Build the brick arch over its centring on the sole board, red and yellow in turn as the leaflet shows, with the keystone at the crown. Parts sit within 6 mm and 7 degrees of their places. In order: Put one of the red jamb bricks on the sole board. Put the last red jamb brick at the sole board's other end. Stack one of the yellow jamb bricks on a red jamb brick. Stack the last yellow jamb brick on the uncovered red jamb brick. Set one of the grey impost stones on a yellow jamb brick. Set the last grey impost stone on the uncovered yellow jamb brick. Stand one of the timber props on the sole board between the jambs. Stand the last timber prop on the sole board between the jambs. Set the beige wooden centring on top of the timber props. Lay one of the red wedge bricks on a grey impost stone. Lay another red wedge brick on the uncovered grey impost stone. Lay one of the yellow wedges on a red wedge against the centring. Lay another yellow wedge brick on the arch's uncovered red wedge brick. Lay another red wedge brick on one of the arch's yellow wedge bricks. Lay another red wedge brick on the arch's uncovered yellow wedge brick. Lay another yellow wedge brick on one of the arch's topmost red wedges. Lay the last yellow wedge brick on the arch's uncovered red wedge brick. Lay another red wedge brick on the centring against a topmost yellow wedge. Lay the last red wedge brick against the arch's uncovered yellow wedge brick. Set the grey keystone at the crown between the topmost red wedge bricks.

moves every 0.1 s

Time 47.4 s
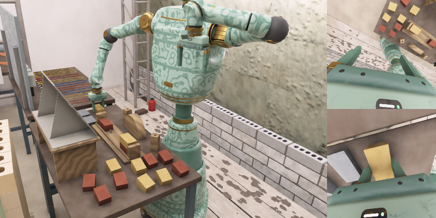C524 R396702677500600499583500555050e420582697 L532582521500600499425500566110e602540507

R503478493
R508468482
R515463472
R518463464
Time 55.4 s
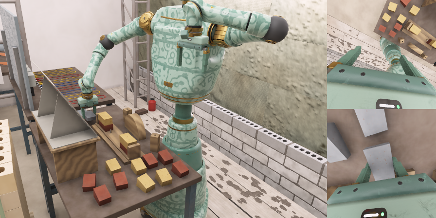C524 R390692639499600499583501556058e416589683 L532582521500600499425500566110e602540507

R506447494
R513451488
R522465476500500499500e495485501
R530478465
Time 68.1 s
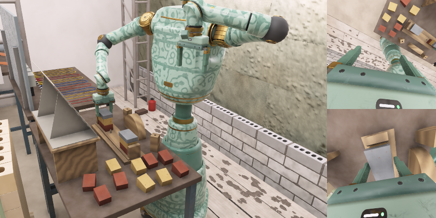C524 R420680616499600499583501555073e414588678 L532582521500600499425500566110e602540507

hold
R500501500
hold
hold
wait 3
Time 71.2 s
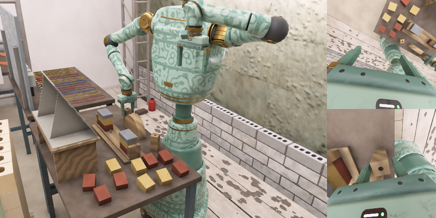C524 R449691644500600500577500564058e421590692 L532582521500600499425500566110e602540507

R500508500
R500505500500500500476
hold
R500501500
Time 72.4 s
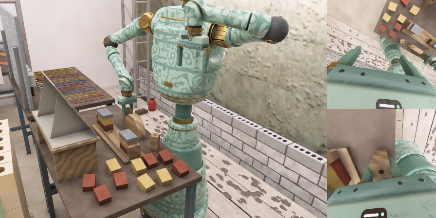C524 R449691643500600500577500564040e421590691 L532582521500600499425500566110e602540507

R494465492500501501500
R490458484501502501500
R489458474501503500500
R490460466
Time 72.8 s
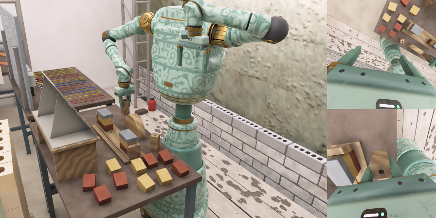C524 R445675637499600500579500562040e418583692 L532582521500600499425500566110e602540507

R492464459500502500500
R494469455500503500500
R494474451500503500500
R493479449500502500500
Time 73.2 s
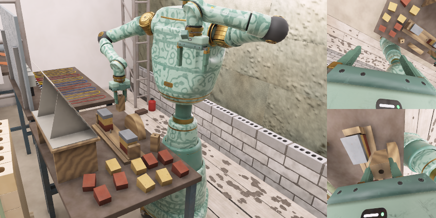C524 R442661618500600500581500559040e414585681 L532582521500600499425500566110e602540507

R489491450500502500500
R486505452499503501500
R483521465499503501500
R481534479
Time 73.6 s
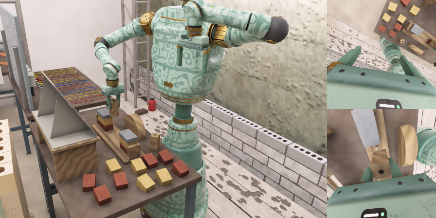C524 R436663599500600501583500555040e413590664 L532582521500600499425500566110e602540507

R487536493499501500500
R494532501e506510498
R498524503
R499516503
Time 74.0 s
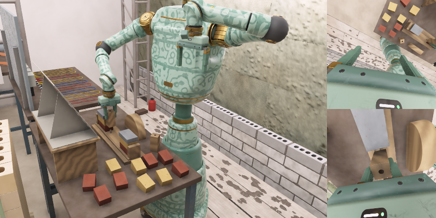C524 R432676597500600500584500555040e415595662 L532582521500600499425500566110e602540507

R500510503
R500506502
R500504501
R500503500
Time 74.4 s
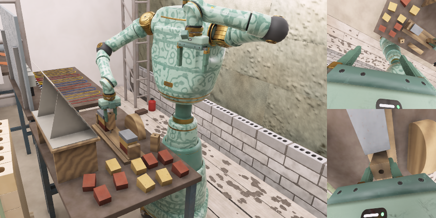C524 R432680597500600500584500555040e416597662 L532582521500600499425500566110e602540507

R500502500
R500502501
hold
hold
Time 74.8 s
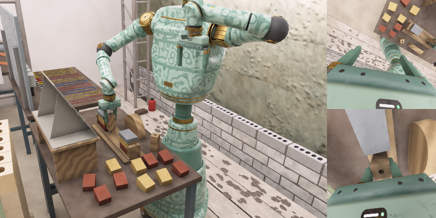C524 R432681598500600500584500555040e416597662 L532582521500600499425500566110e602540507

hold
R500500501
R499501502499500500500
R497502504
R497502504499499499500
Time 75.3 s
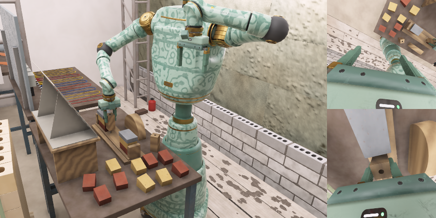C524 R431681599500600499584501555040e416597663 L532582521500600499425500566110e602540507

R498503503
R499504502
R500504501
R500505500
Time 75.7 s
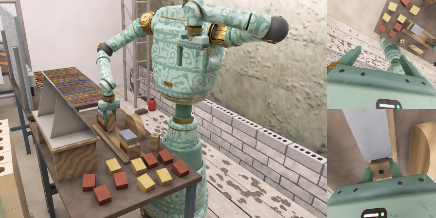C524 R430683599500600499583500555040e417597664 L532582521500600499425500566110e602540507

R500505500
R501505500
R501505500
R500505501
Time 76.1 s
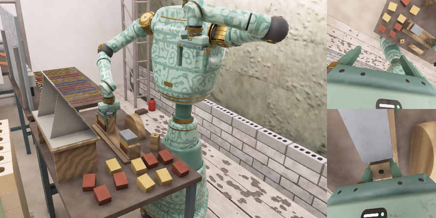C524 R431686599501600499583500555040e417599663 L532582521500600499425500566110e602540507

R500505501
R500505500
R500504500
R500503500
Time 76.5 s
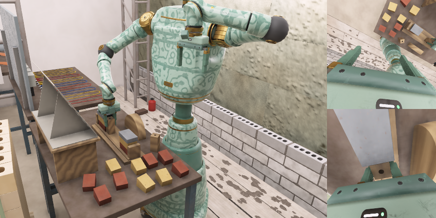C524 R430688599500600499583500555040e418600663 L532582521500600499425500566110e602540507

R500502500500500500515
R500501500
hold
hold
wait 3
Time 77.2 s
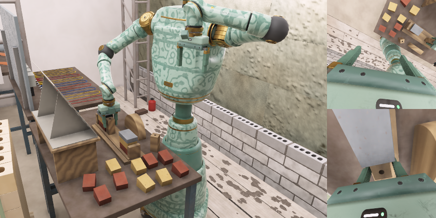C524 R430689599501600499583500555055e418600663 L532582521500600499425500566110e602540507

R500488501
R501475500
R505464498499499500500
R512461495500497500500
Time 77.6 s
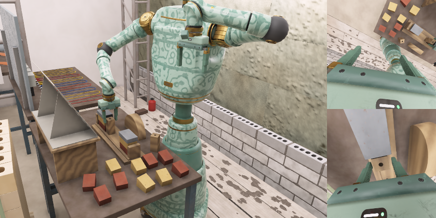C524 R431679599500600498583501556055e416596665 L532582521500600499425500566110e602540507

R526472488500492500500
R541486480501488500503
R549497476501486500500
R548501476500486501500
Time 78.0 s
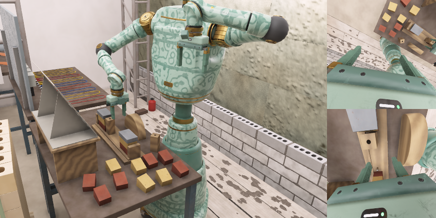C524 R447672591500600499573501568058e417598655 L532582521500600499425500566110e602540507

R548503476500486501500
R548505476500486500500
R548506476500486500500
R547506476500486500500
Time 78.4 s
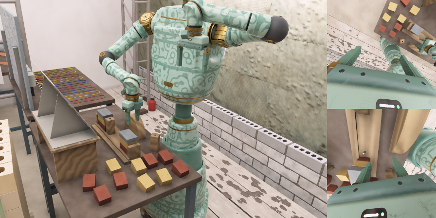C524 R467674580500600499557501582058e425605638 L532582521500600499425500566110e602540507

R547507476500486500500
R546508476500486500500
R541507479499487500500
R535506481499489500500
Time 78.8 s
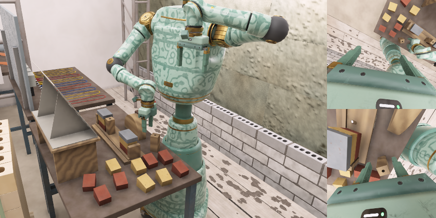C524 R486678569500600500539501592058e439609622 L532582521500600499425500566110e602540507

R525505487499493500500
R516504492500495500500
R509502496
R505501498
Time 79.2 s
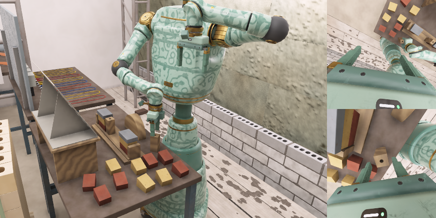C524 R494679565499600500531500595058e446611616 L532582521500600499425500566110e602540507

hold
R501500500499499500500
hold
hold
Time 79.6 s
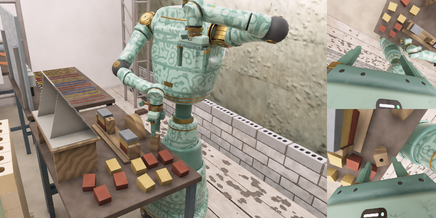C524 R495680564499600499530501595058e446611616 L532582521500600499425500566110e602540507

R501512500500500499500
R501524500
R501527500
R500523500
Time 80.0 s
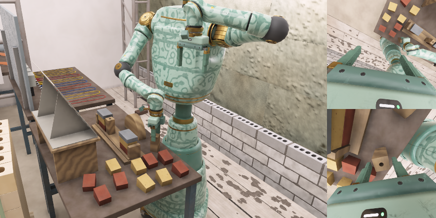C524 R495688564500600499530501595058e449614617 L532582521500600499425500566110e602540507

R500516500
R500508501500500500476
R500504501
R500502500
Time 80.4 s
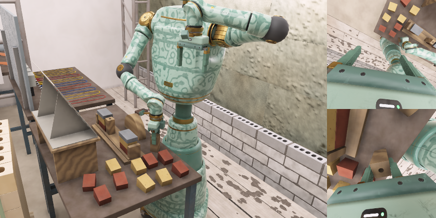C524 R495692564500600500530500595040e451615617 L532582521500600499425500566110e602540507

hold
hold
R496493502499502499493
R490483504499504499504
R478475510500509500500
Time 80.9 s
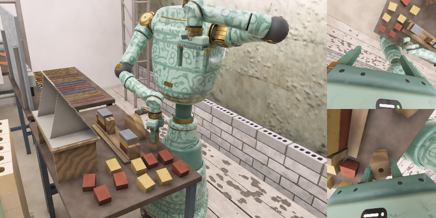C524 R493689565501600498533501594040e448614619 L532582521500600499425500566110e602540507

R468473517501514500500
R460473519501517500500
R457474520501518500500
R454475519501518500500
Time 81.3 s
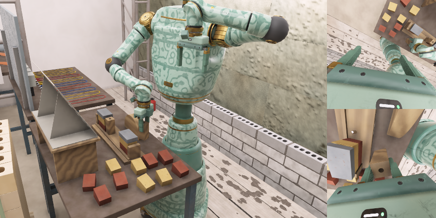C524 R478677573501600498554501584040e433609629 L532582521500600499425500566110e602540507

R453477517501518500500
R451478508501520500500
R452482498501520500500
R461491485501518500500
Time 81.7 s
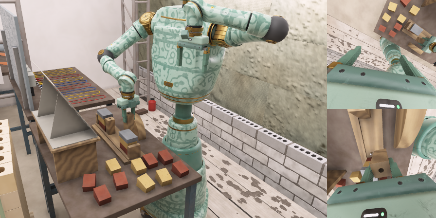C524 R457668577501600499575500566040e422601639 L532582522500600499425500566110e602540507

R472502476500514500500
R486515481500508500500
R497524491
R502524498499500501500
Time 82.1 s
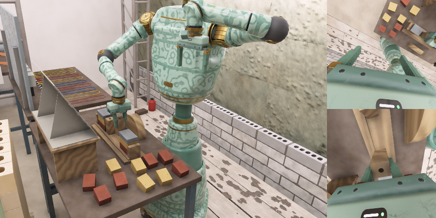C524 R450674570501600500584499554040e424602636 L532582521500600499425500566110e602540507

R502517499
R502511499
R501507500
R500504501
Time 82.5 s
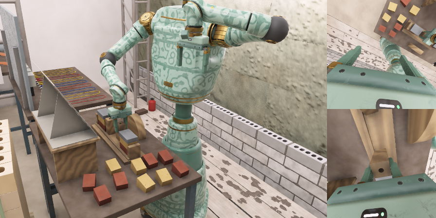C524 R450680569500600499584500555040e426605635 L532582521500600499425500566110e602540507

R501502500
R501502500
R500502500
R500501500
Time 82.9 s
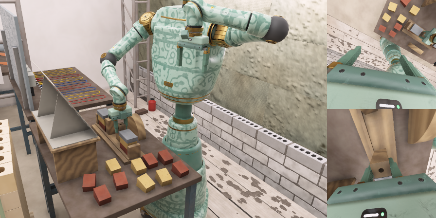C524 R450681569500600499584500555040e427605635 L532582521500600499425500566110e602540507

hold
hold
hold
R501500499
R503500497
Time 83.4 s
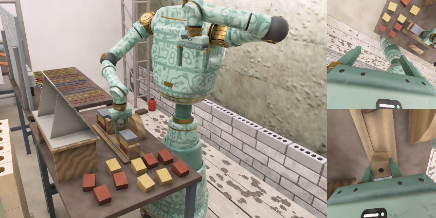C524 R450681569500600499584500555040e427605635 L532582521500600499425500566110e602540507

R503501497500499500500
R503502497
R502503498
R501504499
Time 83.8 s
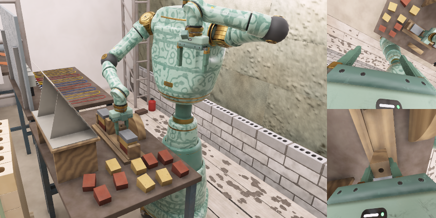C524 R451682568500600499583500556040e428606633 L532582521500600499425500566110e602540507

R500504500
R500504501
R500504501
R500504500
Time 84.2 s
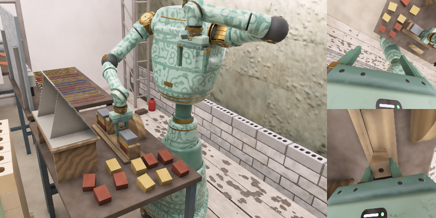C524 R451684568500600499583500556040e429607633 L532582521500600499425500566110e602540507

R501505500
R501505500
R500504500
R500504501
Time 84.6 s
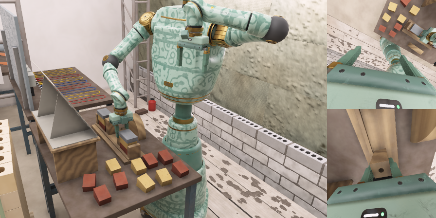C524 R451687568500600499583500556040e430608633 L532582521500600499425500566110e602540507

R500503501
R500503500500500500515
hold
R500501500
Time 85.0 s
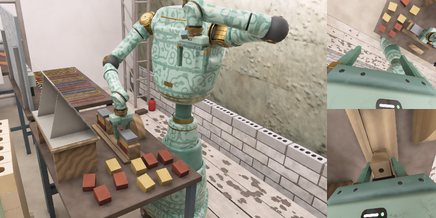C524 R451688568500600499583500556055e430608633 L532582521500600499425500566110e602540507

hold
hold
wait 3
R500488501
R500475501
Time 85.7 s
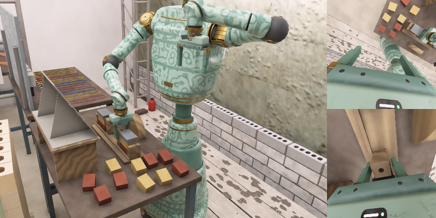C524 R451686568501600499583500556055e430608633 L532582521500600499425500566110e602540507

R500467503
R502466508
R505475520500501500500
R508487533501501501507
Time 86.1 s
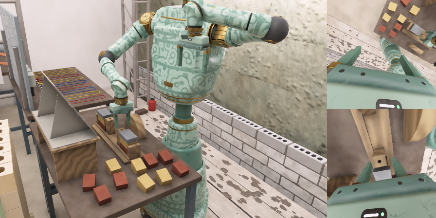C524 R452673572500600498583501555055e424603637 L532582521500600499425500566110e602540507

R511495543501501501500
R513499548501501500500
R514502551
R514504551501501500500
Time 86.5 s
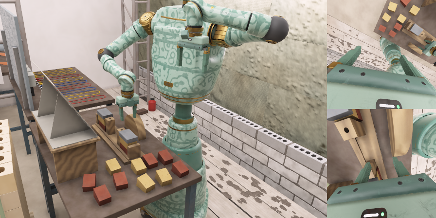C524 R458672591499600499584501554062e420602651 L532582521500600499425500566110e602540507

R513505546500502500500
R510505539
R507504528
R505503518
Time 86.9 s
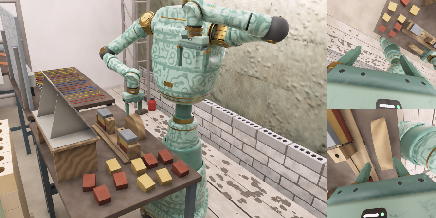C524 R463674608499600499585502553062e420602664 L532582522500600499425500566110e602540507

R503502510501501500500
R502501505
R501500503
hold
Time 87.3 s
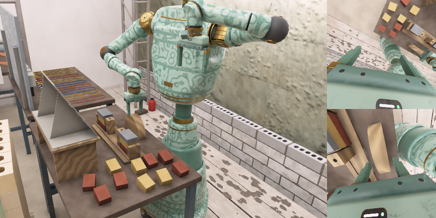C524 R464675611499600499586501552062e420602666 L532582521500600499425500566110e602540507

hold
R500500500
R500502500
R500510499500499499500
R500519499
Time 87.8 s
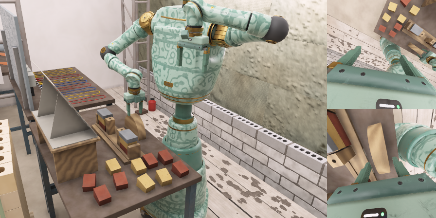C524 R464677611500600500585501552062e421603666 L532582521500600499425500566110e602540507

R500525499
R500526500
R500521501
R501514501
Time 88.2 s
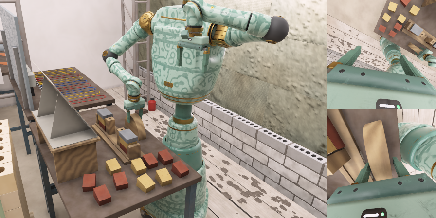C524 R464687611500600500585500553062e424607665 L532582521500600499425500566110e602540507

R500509500
R500505500500500500474
R500502500
R500501500
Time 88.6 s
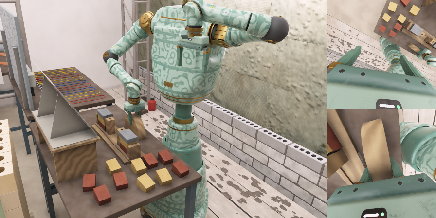C524 R463690610500600500585500553044e424608665 L532582521500600499425500566110e602540507

hold
hold
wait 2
R500490500
R499478497500500500500
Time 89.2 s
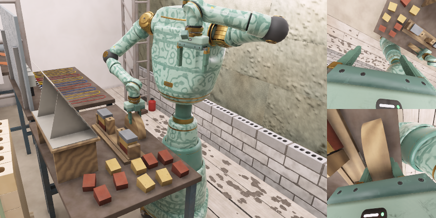C524 R463687610500600500585500553044e424607665 L532582521500600499425500566110e602540507

R495466490
R492457483
R489453478
R485455475
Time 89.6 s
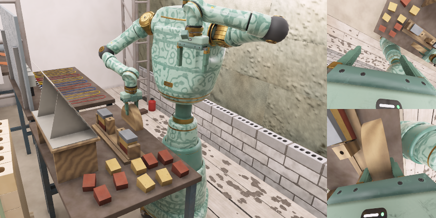C524 R459669603500600500585500552044e419601662 L532582521500600499425500566110e602540507

R480458472
R477463471
R475475471
R475487473499499500500
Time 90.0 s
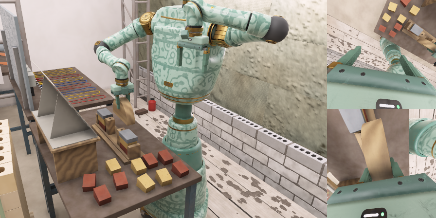C524 R449657591500600500585500553044e414593654 L532582521500600499425500566110e602540507

R479495478499498500500
R484500484
R489502490500499501500
R493501493500499501500
